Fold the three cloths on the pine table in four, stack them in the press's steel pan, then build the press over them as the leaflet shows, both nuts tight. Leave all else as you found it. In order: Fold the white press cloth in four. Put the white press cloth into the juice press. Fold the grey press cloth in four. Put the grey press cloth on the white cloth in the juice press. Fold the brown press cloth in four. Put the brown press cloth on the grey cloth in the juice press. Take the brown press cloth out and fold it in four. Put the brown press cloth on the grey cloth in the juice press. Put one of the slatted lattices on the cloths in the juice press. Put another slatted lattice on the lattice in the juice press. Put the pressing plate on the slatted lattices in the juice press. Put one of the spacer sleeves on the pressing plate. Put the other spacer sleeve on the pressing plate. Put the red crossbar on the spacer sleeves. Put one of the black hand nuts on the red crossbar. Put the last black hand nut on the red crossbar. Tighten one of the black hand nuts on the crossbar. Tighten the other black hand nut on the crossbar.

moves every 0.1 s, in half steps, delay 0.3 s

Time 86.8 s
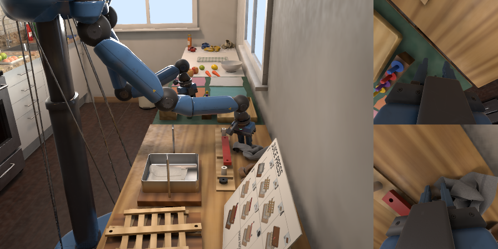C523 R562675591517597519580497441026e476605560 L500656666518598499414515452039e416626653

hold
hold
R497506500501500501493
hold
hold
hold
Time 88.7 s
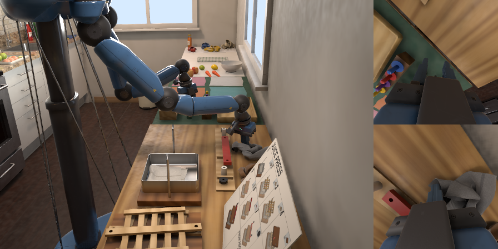C523 R562675591517597519581498441000e476605560 L500657666517598499414515452039e416626653

R499490504490502504521
R500492508487502507500
R500494511487500507515
R498494510486500505500
R498494510486500505507
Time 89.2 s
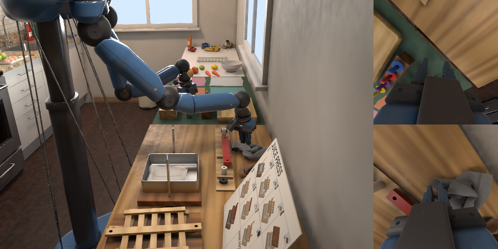C523 R562672592514598513580497440021e478603562 L500656666518598499414515452039e416626653

R498496507489500505500
R497500503491500503500
R499504501496500501500
R499508499
R501508499
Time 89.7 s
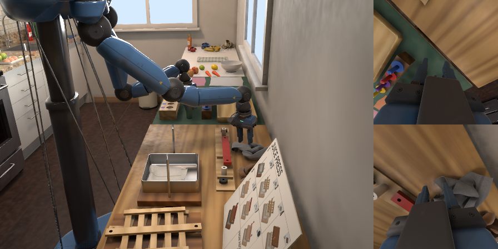C523 R562671594510600502580493441038e482597567 L500656666517598499414515452039e416626653

R501506499
R500502500
hold
hold
hold
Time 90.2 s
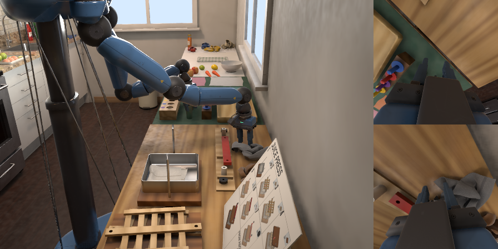C523 R562673594509600501580493441038e483596567 L500657666517598499414515452039e416626653

R504500501
R507500504
R510500507
R510504507
R508504506
R504506501
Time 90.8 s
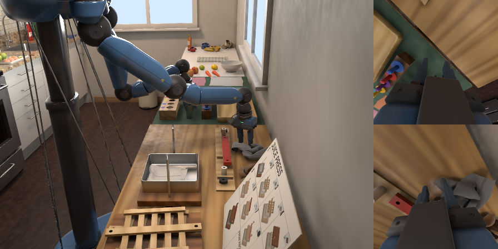C523 R563673595509600501580493441038e484595568 L500656666517598499414515452039e416626653

R501508501
R500510500
R500508500
R500506500
hold
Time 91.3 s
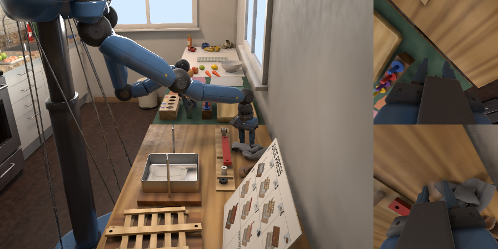C523 R564675596509600501580493441038e489588570 L500657666517598499414515452039e416626653

hold
hold
R501506499500500500492
R503504497500500500485
hold
